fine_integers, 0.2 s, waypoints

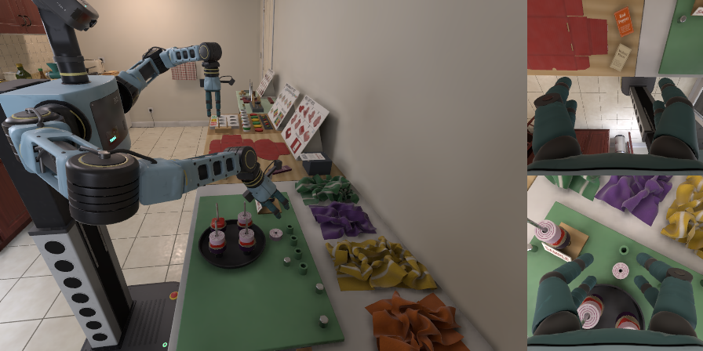R 586 -162 993, 48 26 -84, 47 -88 -1, 56, tips 19 -36 131, 19 36 131, -19 36 131, -19 -36 131. L 402 304 1169, 0 0 -100, 0 -100 0, 112, tips 19 66 131, 19 -66 131, -19 -66 131, -19 66 131. Base. Camera 455 -787 1444, 13 87 -48, 99 -14 2
58605,-16198,99277,-27927,-6939,-8330,5603,1857,-3616,13105,1857,3607,13109,-1857,3638,13102,-1857,-3628,13088,40228,30446,116943,31407,9,-27,11170,1856,6611,13104,1857,-6609,13103,-1857,-6609,13104,-1857,6614,13101,0,0,0

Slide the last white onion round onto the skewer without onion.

60489,-16720,93979,-28316,-5631,-8972,5644,1857,-3619,13105,1857,3639,13111,-1857,3672,13103,-1857,-3622,13115,40176,30426,116965,31394,8,-37,11170,1856,6611,13104,1857,-6610,13103,-1857,-6609,13104,-1857,6614,13101,-15,-19,-1
